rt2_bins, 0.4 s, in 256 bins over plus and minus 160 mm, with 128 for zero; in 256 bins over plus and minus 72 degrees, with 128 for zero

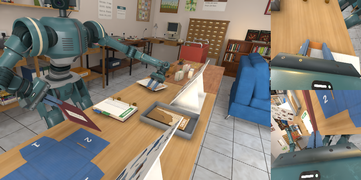R 351 -309 156, 26 72 -64, -21 -61 -77, 3. L 456 376 37, -22 -68 -69, -95 30 1, 43. Base. Camera 896 -668 493, -44 81 -40, 86 50 8

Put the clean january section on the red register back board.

0 128 128 128 128 128 128 254 129 112 148 128 128 129 176 128 128 128
